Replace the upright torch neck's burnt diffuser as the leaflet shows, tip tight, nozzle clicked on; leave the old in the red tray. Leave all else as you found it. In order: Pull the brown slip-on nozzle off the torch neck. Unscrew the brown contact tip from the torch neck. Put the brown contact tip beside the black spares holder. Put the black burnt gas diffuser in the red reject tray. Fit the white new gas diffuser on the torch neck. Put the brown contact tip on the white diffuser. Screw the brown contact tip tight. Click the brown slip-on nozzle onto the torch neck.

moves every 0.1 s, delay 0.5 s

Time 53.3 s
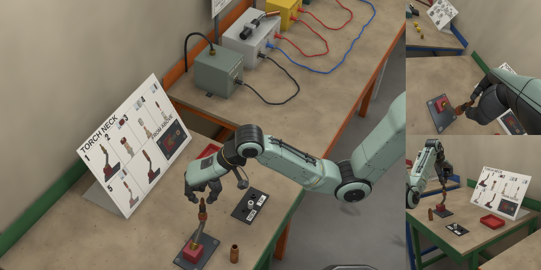C547 R495798468500600499402500522009t519536648i521576650m508552586r487549579e599786472

R500500500501533499500t500503500i500495500
R500500500501521499500t500503500i500495500
Rt500501499i500498499
Rt501507498i501493497m500500498r500500498
Rt502513496i502488495m500500496r500500496
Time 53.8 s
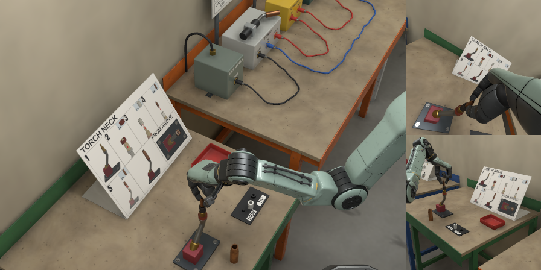C547 R495798468499600499443500582002t520540648i522571650m508552589r487549580e590781463

Rt502515495i502486495
Rm500500496r500500497
Rt502514496m500500496r500500497
R500500500m500500496r500500497
Rm500500496r500500497
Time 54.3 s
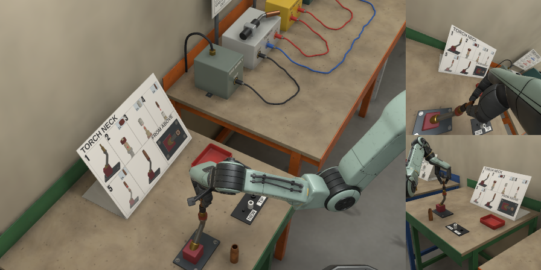C547 R495798468500600500459500591000t519542648i522568650m508552587r487549578e586779461

Rm500500496r500501497
hold
Rm500501497r500501497
R500500500500495500500
R500500500500485500500
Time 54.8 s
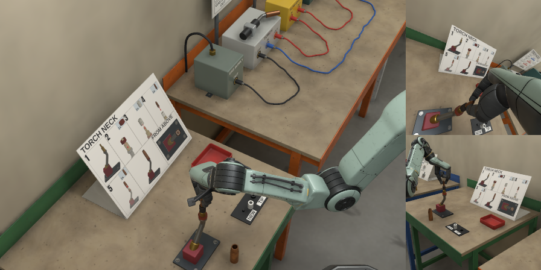C547 R495798468500600500459500591000t519543648i522568650m508553581r487549573e586779461

R499500500500475500500m500500499r500501498
R499500500499466500500
R500500500499461500500
R500500500500459500500
R500499500500462501500
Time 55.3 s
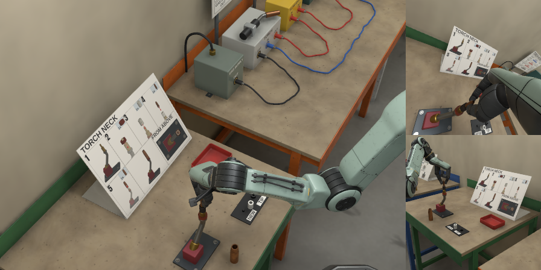C547 R495798468500600501450500587000t519543648i522568650m508554577r487550569e589780462

R500499500499469501500
R500500500499474500500
R500500500499478500500
R500499500499481500500
R500499500499482500500
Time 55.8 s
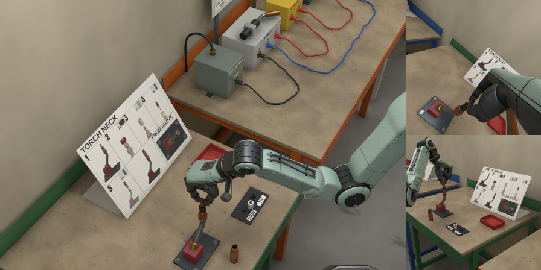C547 R495798468501600501406500533000t519543648i522568650m508554576r487551567e598785470

R500500500500482500500
R501500500500482500500
R501499500499481500500
R500499500499481500500
R500499500500482500500
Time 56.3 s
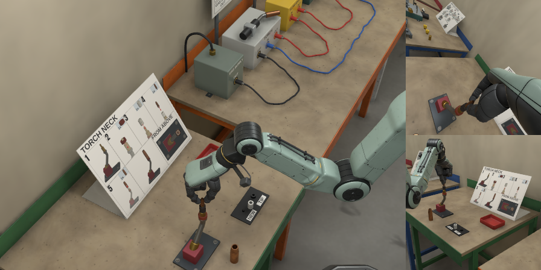C547 R495798468500600500400500491000t519543648i522568650m508554576r487551567e598785474

R501498500500482500500
R500499500499481500500
R500499500499481500500
R500498500500482499500
R500498500500482499500
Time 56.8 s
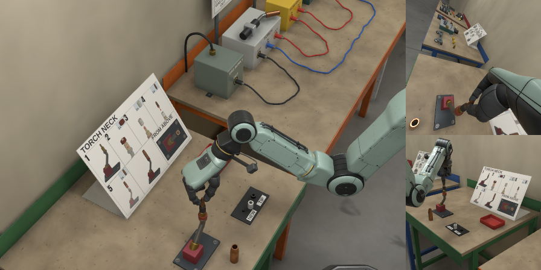C547 R495798468500600501410500457000t519543648i522568650m508554576r487551567e594784478

R500498500500482500500
R500498500500482500500
R500498500500485500500
R500499500500492500500
R500500500
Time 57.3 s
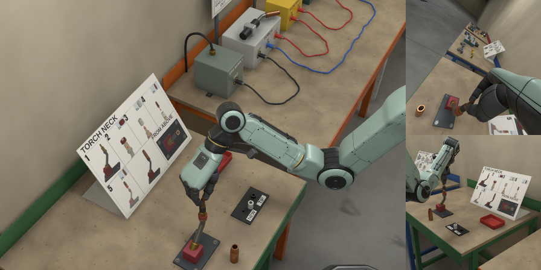C547 R495797468500600500431500428000t519543648i522568650m508554576r487551567e587780481

hold
hold
R500494500
R501489501
R506486507500501500500
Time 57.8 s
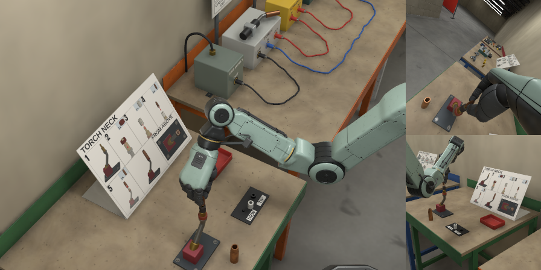C547 R495797468499600500448500415000t519543648i522568650m508554576r487551567e582777483

R514486514499502499500
R523493524499504500500t503513496r500501500
R530503532500507500500
R533511535499509500500
R534515535499509500500
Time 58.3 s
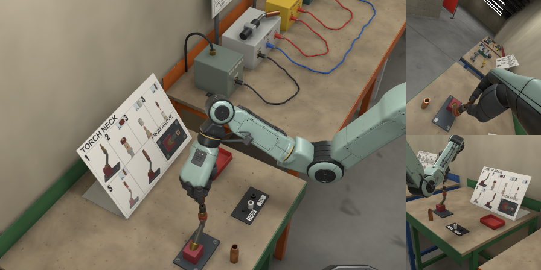C547 R496793469499600501447500415000t519543648i522568650m508554576r487551567e582777484

R533519533500509500500
R531522532500510500500
R530526532500510500500
R529528530500510500500
R527532528500509500500
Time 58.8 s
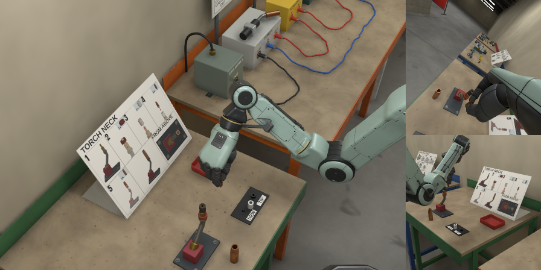C547 R512794485498600499437498423000t520543648i522568650m508554576r487552567e596783488

R525536526500509500500
R521539522500510500500
R518542518500510500500
R514543514500509500500
R510542510501508501500
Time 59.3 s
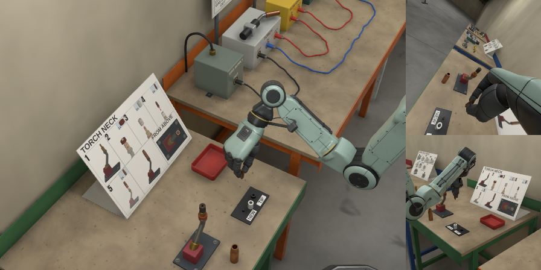C547 R528809502497600498423496436000t520543648i522568650m508554576r487552567e615789486

R506537506501505501500
R503530503501503500500
R500519501
R500510500
R500505500500500500500
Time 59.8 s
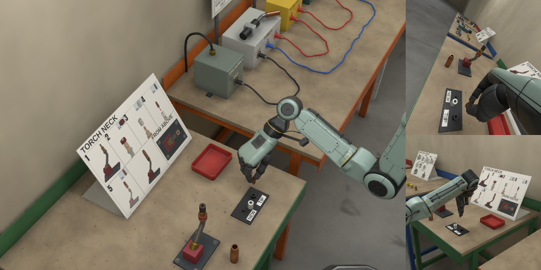C547 R537832512496600497413495450000t520543648i522568650m508554576r487552567e628792479

R500502500
hold
hold
hold
hold
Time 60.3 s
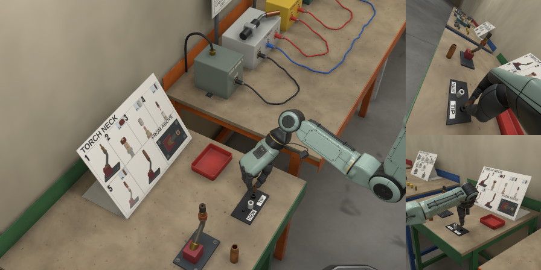C547 R537841512496600497412495453000t520543648i522568650m508554576r487552567e630792478

hold
R500502500
R499504500501500499500
R498505499501500498500
R498505499
R499505500
R500505500
R500505500
R500506500500500499500
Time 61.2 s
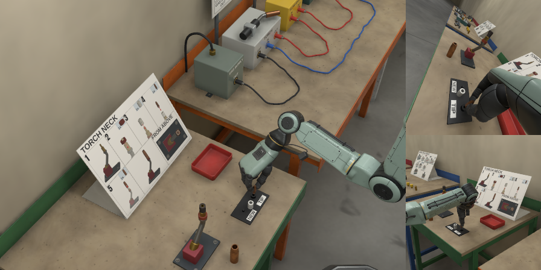C547 R537843512497600498412497453000t520543648i522568650m508554576r487552567e629792478

R500505500t501510497i502489497
R500503500t500503499i500496499
Rt500499500i500501500
hold
Rt500499500i500501500
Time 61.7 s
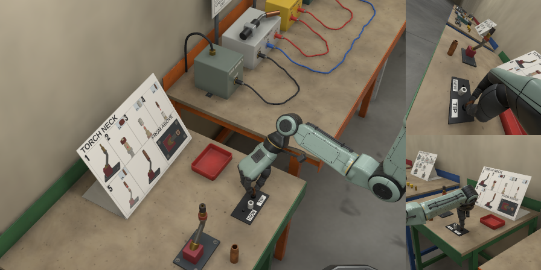C547 R537846512498600498412497452000t520543648i522568650m508554576r487552567e629792478

hold
Rt500497500i499503500
Rt500493500i499508499m500500502r500498504
Rm500500505r500497507
Rt500496500i499505500m500499505r500497508
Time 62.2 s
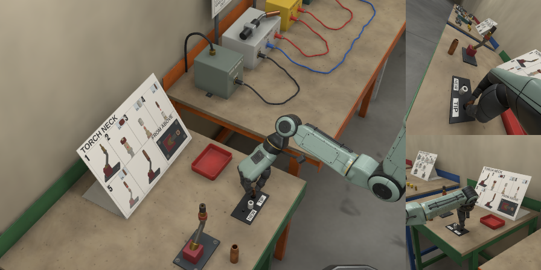C547 R537847512498600498412498453002t520541648i522570650m508554576r487552567e629792478

R500499500m499499508r500499507
R500494500t500496500i499504500m499500505r500500505
R500486500m500501505r500500503
R499473500501500501500i500502500m500500503r500500502
R497462499m500500503
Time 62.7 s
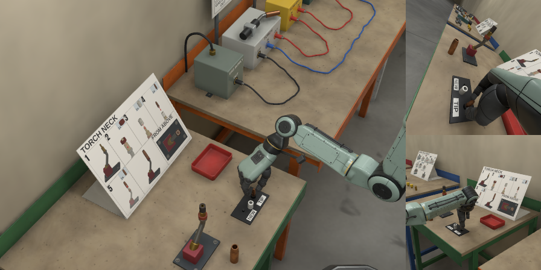C547 R537847512498600498412498453012t519534648i521578650m509553580r487549574e629792478

R492455496502498502500
R485453492504496503500m500500502
R478455488505495503500
R473459484505495504500
R469464479505495504500
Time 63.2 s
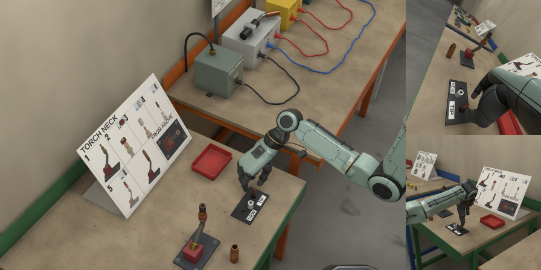C547 R536836512497600500412497453017t519531648i520582650m508553588r487549579e629792479

R467469475505495505500
R467473471506495505500
R467476468505495505500
R468480464505495505500
R469484461505495505500
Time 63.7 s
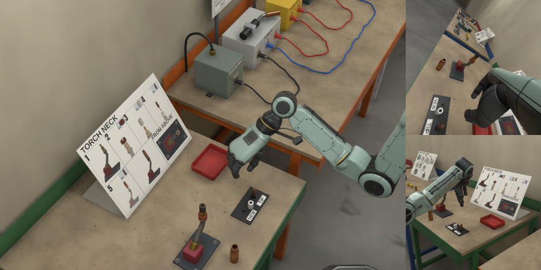C547 R524812505490599509417496445017t519531648i520582650m508552589r487549580e620791482

R472488458505495505500
R475492457505496505500
R481500460504497504500
R486507467502497503500
R492515480
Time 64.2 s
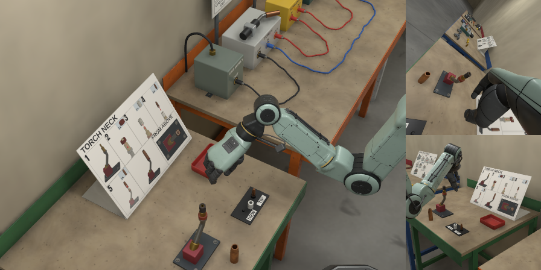C547 R505800487480596518423496437017t519531648i520582650m508552590r487549580e608788481

R497520492t500501500i500499500
R500518498t500504500i500496500
R501512500
R501506500t500503500i500495500
Rt500503500i500495500
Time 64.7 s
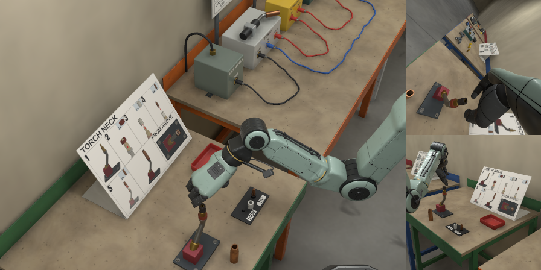C547 R495801468474594524426497432017t519531648i520582650m508552590r487549580e604787475

Rt500503500i500495500
Rt500503500i501495500
Rt500503500i501495500
Rt500503500i501495500
Rt500502500i500497499
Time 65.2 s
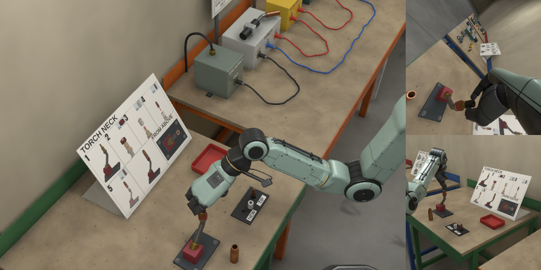C547 R495806467474594523426496432010t519535648i521576650m508552590r487549580e607788475

Rt501508498i501492497m500500497r500500497
Rt501513496i502486495m500499496r500500496
Rt501514496
Rt501515496i502485495m500500496r500500497
R500494500m500500496r500500497
R500488500m500500496r500500497
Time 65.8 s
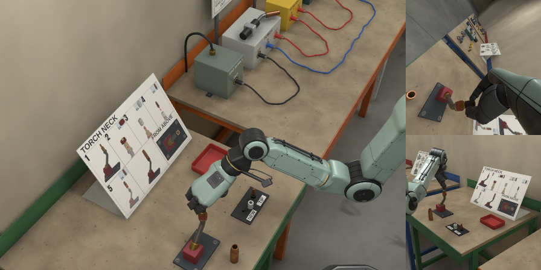C547 R495806467474594523427496432006t519537649i521572650m508553590r487549579e607788475

R500480501t502514496m500500496r500501497
R501476503m500500496r500501497
R501477512
R502482523m500501497r500501497
R504491537500502500500
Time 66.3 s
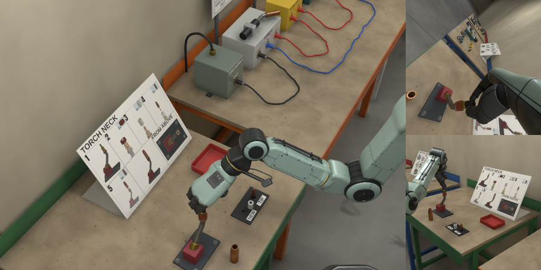C547 R495805467474594523427496432003t519539648i521571650m508552583r487549574e606788475

R505499546500503500500
R505504550500503500500m500501498r500501499
R505508551501504500500
R505511550501504499500
R505513549500504499500
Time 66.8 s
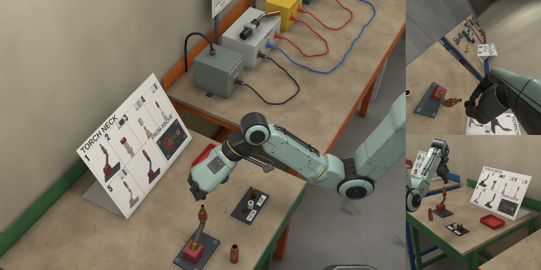C547 R496794474473594523426495432004t519539648i521571650m508553578r487550569e602787478

R504515549500504500500
R505517548501504500500
R505520546501504500500
R505522545501504500500
R505525543501504500500
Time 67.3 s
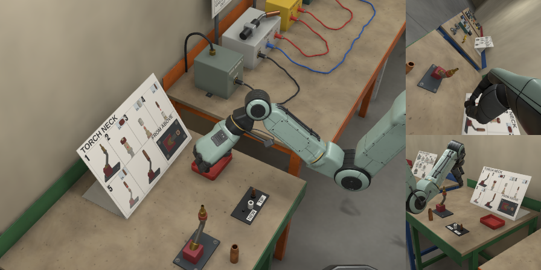C547 R499798502475594524422496437004t519539648i521571650m508554575r487551568e604786486

R504529541501504500500
R503534537501504500500
R503537533501504500500
R503540526501503500500
R502541519500503501500
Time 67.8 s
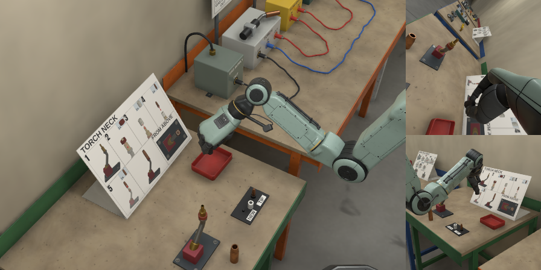C547 R501808528477594526418496443004t519539648i521571650m508554575r487551568e605786493

R501536511
R501529505501501500500
R501519501
R500511500
R500506499
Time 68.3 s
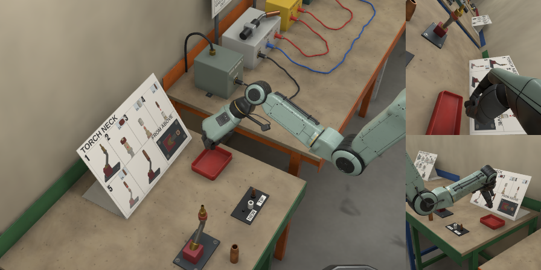C547 R503829547479594527414496449004t519539648i521571650m508554575r487551568e605785498

hold
R500501500
R500500500
hold
hold
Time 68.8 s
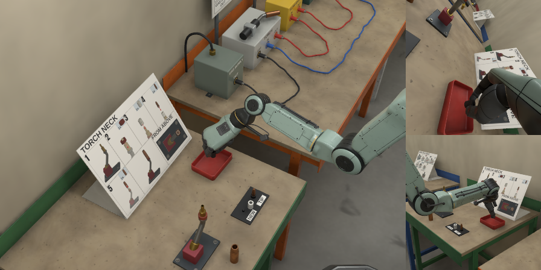C547 R503841549479594528413496450004t519539648i521571650m508554575r487551568e605785498

hold
R500504499
R500508498
R500513497
R500516496
R500514497
R500510498
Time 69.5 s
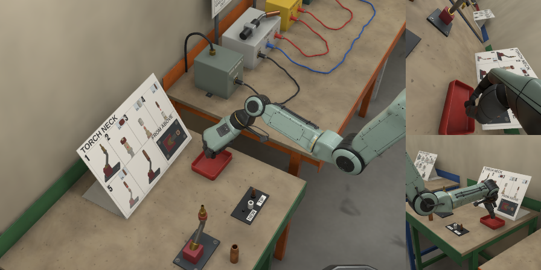C547 R503841549479594528413496450004t519539648i521571650m508554575r487551568e606785498

R500507499
R500506500t502511497i502489497
Rt501504499i501496499
Rt500499500i500501500
hold
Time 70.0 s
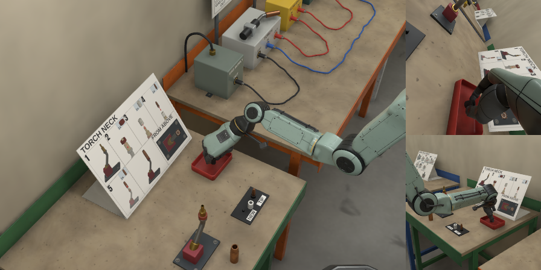C547 R503848547479594528413496450004t519539648i521571650m508554575r487551568e606785497

Rt500499500
Rt500499500i500501500
Rt500497500i499503500
Rt500493500i499508500m500498503r500499503
Rt500495500m500499505r500498507
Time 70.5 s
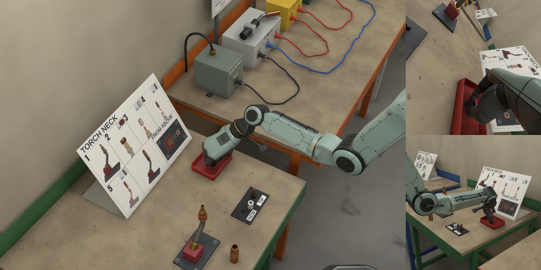C547 R503850547479594528414496450007t519537649i521572650m508554575r487551568e606785497

Rt500498500m500499509r500497508
R500499500t500501500i500501500m500500508r500499507
R500493500t500499500i499501500m500500504r500499505
R500486499t500499500m500500503r500500503
R500478495499501500500i500501500m500500503
R501472489499503500500r500500501
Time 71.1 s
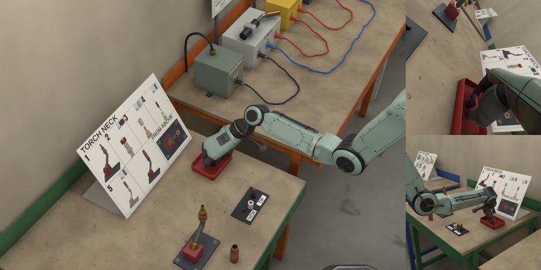C547 R503851547479594528414496450016t519531649i520581650m508553581r487549574e606785497

R504475477500508500500m499500503
R508482465499514500500
R512487459499517500500
R515491458499518500500
R519495459499519500500
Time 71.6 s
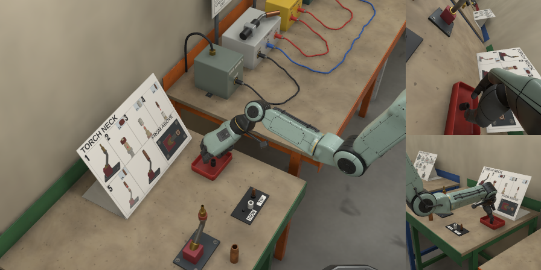C547 R503841545480594528412495452017t519531649i520582650m508552588r487548579e607786495

R522498461499519500500
R525501463499519500500
R527503464498519500500
R529505468498518500500
R530508472499517499500
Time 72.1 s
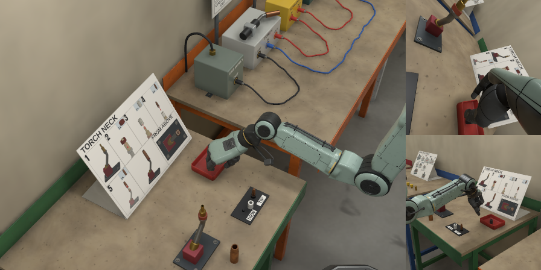C547 R511834524489594531402495482017t519531649i520582650m508552590r487548580e623791479

R527512478499513499500
R522514484499509500500
R513513492499505500500
R506510497
R502507499
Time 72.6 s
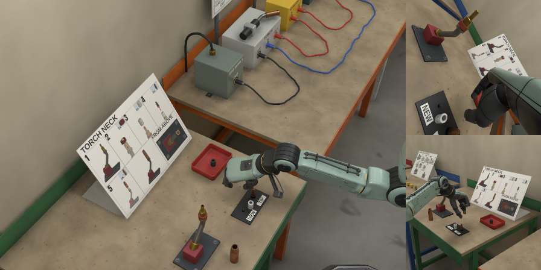C547 R527836505500595531402495517017t519531649i520582650m508552590r487548580e642792473

hold
hold
R500500500500501500500
hold
hold
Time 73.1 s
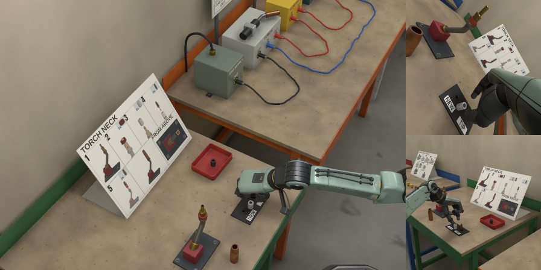C547 R534842501503595530403495526017t519531649i520582650m508552590r487548580e648791473

hold
R500504500500499499500
R501509500
R501513500
R501516500t500502500i500497500
R500513500t500505500i500494500
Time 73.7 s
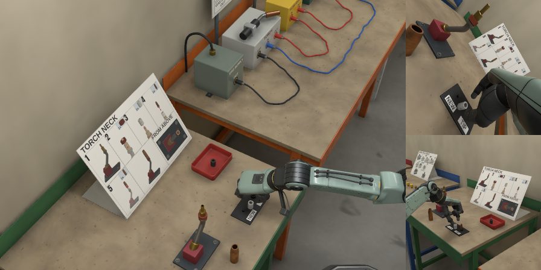C547 R534842501503595530404495526017t519531649i520582650m508552590r487548580e648791473

R500508500i500493500
R500504500t500504500i500493500
Rt500504500i501493500
Ri501493500
Rt500504500i501493499
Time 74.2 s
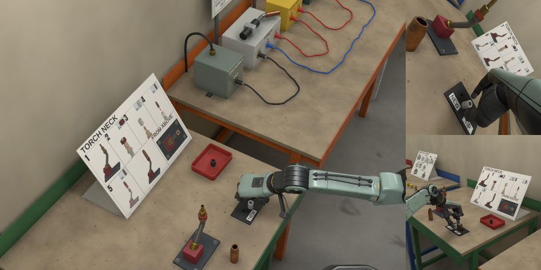C547 R534849501504595530403496526015t519532649i521581651m508552590r487548580e648791473

Rt501505499i501494498m500500499r500500499
Rt501511497i502489496m501500496r500500497
Rt502516495i503485494r500500496
Rm500500496r500500496
Rt501516495i502484495m500500496r500500497
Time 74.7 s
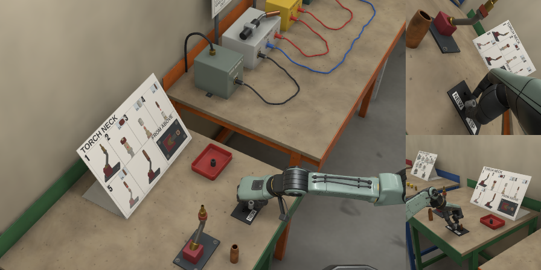C547 R534850501504595530403496526006t519537649i521571651m507552590r487548580e648791473

Rm500500496r500500497
R500498500m500500496r500500497
R500493500t502515496m500500496r500501497
R500486500500499499500m500500496r500501497
R499474499500497499500
